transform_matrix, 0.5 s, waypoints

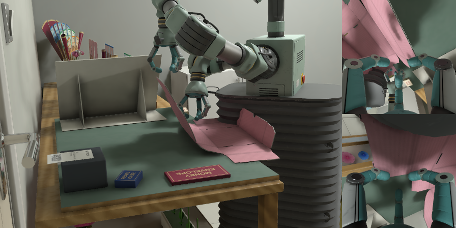R 300 170 31, -4 37 -93, -11 92 38, 44, tips 0 -30 134, 26 15 132, -26 15 133. L 310 364 243, 0 0 -100, 82 57 0, 44, tips 0 30 133, 26 -15 133, -26 -15 132. Base. Camera -333 1695 439, 42 -88 -23, -90 -43 -4
right matrix: -0.994 -0.105 -0.037 0.300 -0.112 0.921 0.373 0.170 -0.005 0.375 -0.927 0.031; gripper: 0.044; thumb: 0.000 -0.030 0.134; index: 0.026 0.015 0.132; middle: -0.026 0.015 0.133
left matrix: -0.575 0.818 -0.002 0.310 0.818 0.575 -0.001 0.364 0.000 -0.003 -1.000 0.243; gripper: 0.044; thumb: 0.000 0.030 0.133; index: 0.026 -0.015 0.133; middle: -0.026 -0.015 0.132
base: 0.000 0.000 0.000

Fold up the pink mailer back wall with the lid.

right matrix: -0.989 -0.139 -0.047 0.301 -0.147 0.916 0.374 0.167 -0.009 0.377 -0.926 0.047; gripper: 0.046; thumb: 0.000 -0.032 0.135; index: 0.026 0.015 0.133
left matrix: -0.575 0.818 -0.003 0.311 0.818 0.575 0.001 0.365 0.002 -0.002 -1.000 0.244; thumb: 0.000 0.030 0.134; middle: -0.027 -0.016 0.133
